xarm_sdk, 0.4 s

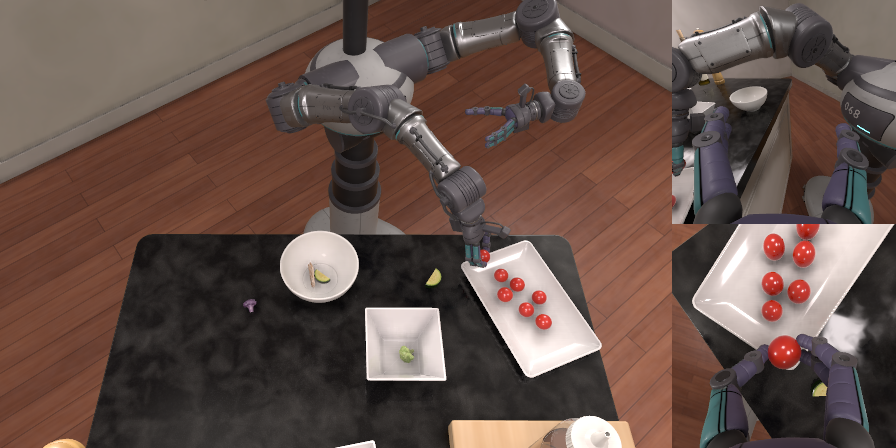R 498 -28 969, 38 20 -90, 49 -87 1, 20, tips 0 -16 96, 8 15 97, -8 15 97. L 310 82 1092, -28 -95 -14, -94 30 -16, 83, tips 0 50 96, 8 -49 97, -8 -49 97. Camera 819 -529 1859, -49 28 -83, 50 86 -1
right.set_servo_cartesian([498.1, -28.4, 969.3, 179.4, -25.7, 29.5])
right.set_gripper_position(202)
right.move_thumb(0.0, -15.8, 95.9)
right.move_index(7.6, 15.3, 96.6)
right.move_middle(-7.6, 15.3, 96.9)
left.set_servo_cartesian([310.4, 82.1, 1091.6, -131.0, -77.7, -156.3])
left.set_gripper_position(850)
left.move_thumb(0.0, 50.0, 96.0)
left.move_index(7.6, -49.4, 96.7)
left.move_middle(-7.6, -49.4, 96.7)

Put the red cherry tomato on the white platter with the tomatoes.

right.set_servo_cartesian([500.1, -23.4, 964.0, 180.0, -26.0, 28.4])
right.set_gripper_position(53)
right.move_thumb(0.0, -8.7, 93.6)
right.move_index(7.6, 10.0, 95.3)
right.move_middle(-7.6, 9.2, 95.3)
left.set_servo_cartesian([310.2, 82.1, 1091.6, -131.0, -77.6, -156.3])
